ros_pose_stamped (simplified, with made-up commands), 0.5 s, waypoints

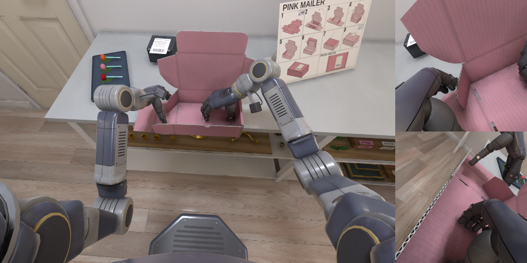R 509 -49 17, 1 0 -100, 0 100 0, 62, tips 15 8 124, 21 86 125, 4 85 125, -13 86 122, -28 88 109. L 513 139 53, 6 -32 -94, -100 2 -7, 95, tips 15 9 124, 21 -102 126, 4 -102 125, -13 -103 122, -28 -102 104. Base. Camera 97 5 565, 54 3 -84, 5 -100 0
right_pose: {position: {x: 0.5086, y: -0.0492, z: 0.0170}, orientation: {x: -0.002, y: 1.000, z: 0.002, w: 0.004}}
right_gripper: {position: 0.0624}
right_thumb: {thumb_x: 0.0153, thumb_y: 0.0078, thumb_z: 0.1244}
right_index: {index_x: 0.0209, index_y: 0.0856, index_z: 0.1253}
right_middle: {middle_x: 0.0039, middle_y: 0.0847, middle_z: 0.1249}
right_ring: {ring_x: -0.0128, ring_y: 0.0856, ring_z: 0.1217}
right_little: {little_x: -0.0276, little_y: 0.0880, little_z: 0.1091}
left_pose: {position: {x: 0.5131, y: 0.1388, z: 0.0532}, orientation: {x: 0.686, y: -0.709, z: 0.137, w: 0.093}}
left_gripper: {position: 0.0954}
left_thumb: {thumb_x: 0.0152, thumb_y: 0.0086, thumb_z: 0.1240}
left_index: {index_x: 0.0207, index_y: -0.1016, index_z: 0.1256}
left_middle: {middle_x: 0.0036, middle_y: -0.1020, middle_z: 0.1254}
left_ring: {ring_x: -0.0126, ring_y: -0.1030, ring_z: 0.1218}
left_little: {little_x: -0.0276, little_y: -0.1017, little_z: 0.1037}
base: {forward: 0.0000, left: 0.0000, turn_left: 0.000}

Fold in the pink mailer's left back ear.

right_pose: {position: {x: 0.5077, y: -0.0506, z: -0.0022}, orientation: {x: -0.007, y: 1.000, z: -0.004, w: -0.001}}
right_gripper: {position: 0.0609}
right_thumb: {thumb_x: 0.0133, thumb_y: 0.0113, thumb_z: 0.1245}
right_index: {index_x: 0.0209, index_y: 0.0846, index_z: 0.1253}
right_middle: {middle_x: 0.0030, middle_y: 0.0886, middle_z: 0.1259}
right_ring: {ring_x: -0.0127, ring_y: 0.0857, ring_z: 0.1217}
right_little: {little_x: -0.0275, little_y: 0.0872, little_z: 0.1092}
left_pose: {position: {x: 0.5101, y: 0.1098, z: 0.0542}, orientation: {x: 0.690, y: -0.721, z: 0.066, w: 0.026}}
left_gripper: {position: 0.0942}
left_thumb: {thumb_x: 0.0154, thumb_y: 0.0087, thumb_z: 0.1240}
left_index: {index_x: 0.0214, index_y: -0.1021, index_z: 0.1255}
left_middle: {middle_x: 0.0037, middle_y: -0.1013, middle_z: 0.1254}
left_ring: {ring_x: -0.0125, ring_y: -0.1032, ring_z: 0.1218}
left_little: {little_x: -0.0274, little_y: -0.1009, little_z: 0.1039}
base: {forward: 0.0002, left: 0.0001, turn_left: 0.000}
